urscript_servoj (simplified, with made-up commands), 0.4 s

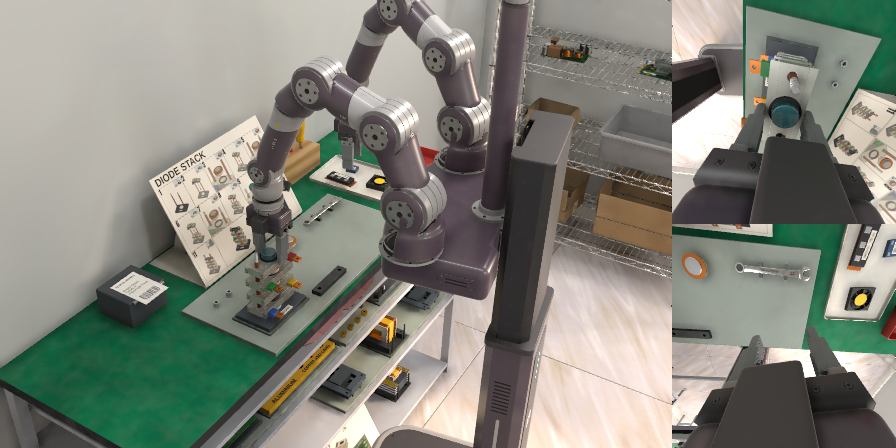R joints 20 22 25 108 0 24 -25, 387 -309 202, 1 -1 -100, 9 -100 1, 63. L joints -10 23 36 97 1 25 89, 411 127 173, -1 0 -100, 98 -17 -1, 51. Torso joints 836. Base. Camera -354 1568 1324, 32 -77 -55, -92 -39 0
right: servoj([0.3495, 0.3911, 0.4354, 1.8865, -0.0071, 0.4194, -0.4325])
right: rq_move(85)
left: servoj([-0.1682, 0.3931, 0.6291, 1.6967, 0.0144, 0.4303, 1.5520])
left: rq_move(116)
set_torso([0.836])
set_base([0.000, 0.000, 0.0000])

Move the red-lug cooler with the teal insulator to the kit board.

right: servoj([0.3506, 0.3886, 0.4361, 1.8893, -0.0063, 0.4177, -0.4343])
left: servoj([-0.1690, 0.3265, 0.5994, 1.7296, 0.0155, 0.4897, 1.5510])
left: rq_move(143)
set_base([0.000, 0.000, 0.0003])
